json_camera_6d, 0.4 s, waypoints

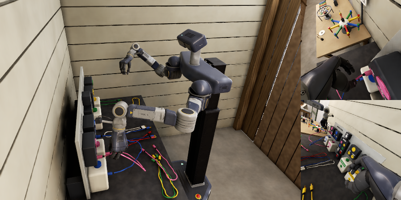R -199 -220 1708, -6 98 17, -59 10 -80, 24, tips 15 27 124, 24 66 125, 6 67 126, -10 40 66, -21 39 59. L -193 260 1046, -39 61 69, -33 -79 52, 20, tips 15 -29 124, 24 -64 125, 6 -64 125, -10 -40 66, -21 -39 59. Base. Camera 1014, 2 -86 -51
{"right": {"position": [-0.199, -0.220, 1.708], "rotation": [0.809, 0.149, -0.569, -0.585, 0.104, -0.804], "gripper": 0.024, "thumb": [0.015, 0.027, 0.124], "index": [0.024, 0.066, 0.125], "middle": [0.006, 0.067, 0.126], "ring": [-0.010, 0.040, 0.066], "little": [-0.021, 0.039, 0.059]}, "left": {"position": [-0.193, 0.260, 1.046], "rotation": [-0.860, 0.022, -0.510, -0.328, -0.789, 0.520], "gripper": 0.020, "thumb": [0.015, -0.029, 0.124], "index": [0.024, -0.064, 0.125], "middle": [0.006, -0.064, 0.125], "ring": [-0.010, -0.040, 0.066], "little": [-0.021, -0.039, 0.059]}, "base": [0.000, 0.000, 0.000]}

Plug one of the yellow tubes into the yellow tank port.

{"right": {"position": [-0.200, -0.219, 1.708], "rotation": [0.808, 0.149, -0.570, -0.586, 0.105, -0.804], "gripper": 0.024, "thumb": [0.015, 0.027, 0.124], "index": [0.024, 0.065, 0.125], "middle": [0.006, 0.066, 0.125], "ring": [-0.010, 0.040, 0.066], "little": [-0.021, 0.039, 0.059]}, "left": {"position": [-0.172, 0.251, 1.048], "rotation": [-0.860, 0.025, -0.509, -0.330, -0.789, 0.519], "gripper": 0.020, "thumb": [0.015, -0.029, 0.124], "index": [0.024, -0.065, 0.125], "middle": [0.006, -0.065, 0.125], "ring": [-0.010, -0.040, 0.066], "little": [-0.021, -0.039, 0.059]}, "base": [0.000, 0.000, 0.000]}
